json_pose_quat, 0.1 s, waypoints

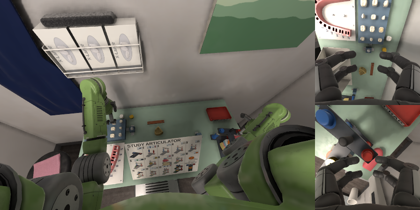R 305 -588 958, 0 0 -100, 57 -82 0, 31, tips 18 -24 131, 18 23 130, -18 21 130, -18 -21 130. L 463 219 1066, 0 0 -100, 100 4 0, 49, tips 18 32 130, 18 -32 131, -18 -32 130, -18 32 131. Base. Head -7 56. Camera 103 -10 1675, 56 -7 -83, -12 -99 0
{"right": {"position": [0.305, -0.588, 0.958], "rotation": [0.001, -0.955, -0.297, 0.001], "gripper": 0.031, "thumb": [0.018, -0.024, 0.131], "index": [0.018, 0.023, 0.130], "middle": [-0.018, 0.021, 0.130], "ring": [-0.018, -0.021, 0.130]}, "left": {"position": [0.463, 0.219, 1.066], "rotation": [0.001, -0.692, -0.722, -0.001], "gripper": 0.049, "thumb": [0.018, 0.032, 0.130], "index": [0.018, -0.032, 0.131], "middle": [-0.018, -0.032, 0.130], "ring": [-0.018, 0.032, 0.131]}, "base": [0.000, 0.000, 0.000], "head": [-0.120, 0.972]}

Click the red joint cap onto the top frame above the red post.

{"right": {"position": [0.306, -0.589, 0.958], "rotation": [0.000, -0.955, -0.297, -0.002], "thumb": [0.018, -0.023, 0.130], "index": [0.018, 0.024, 0.131], "ring": [-0.018, -0.021, 0.129]}, "left": {"position": [0.464, 0.219, 1.066], "rotation": [0.001, -0.692, -0.722, 0.001], "gripper": 0.048, "ring": [-0.018, 0.032, 0.130]}, "head": [-0.112, 0.971]}
